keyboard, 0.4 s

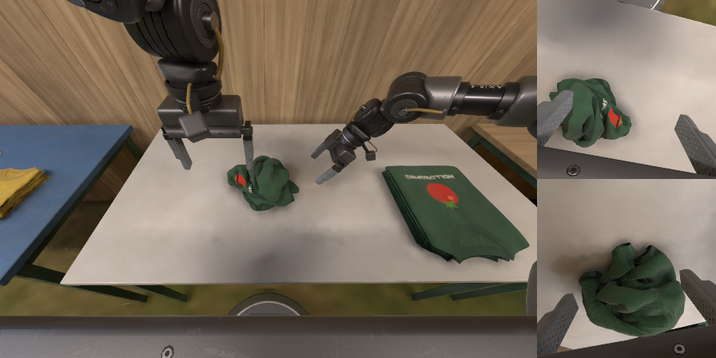R 161 429 410, -52 85 -1, -4 -4 -100, 110. L -97 244 247, 0 100 0, -100 0 0, 110. Base. Head 0 50. Camera 557, 0 77 64, 100 0 0

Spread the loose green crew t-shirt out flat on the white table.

R> d3 r1 w3 i2 q2 l1
